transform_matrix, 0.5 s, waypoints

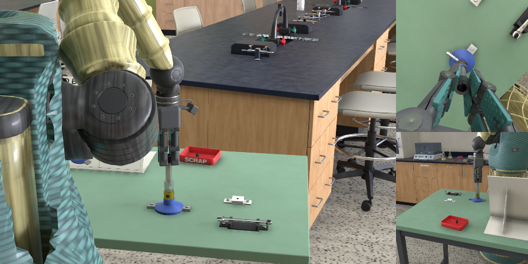R 606 -290 1011, 0 0 -100, -99 -16 0, 18. Camera -848 -328 1575, 95 -3 -32, -3 -100 0
matrix: 0.160 -0.987 -0.001 0.606 -0.987 -0.160 -0.001 -0.290 0.001 0.001 -1.000 1.011; gripper: 0.018

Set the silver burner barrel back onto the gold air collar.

matrix: -0.663 -0.749 0.002 0.608 -0.749 0.663 0.000 -0.290 -0.002 -0.002 -1.000 1.009; gripper: 0.000
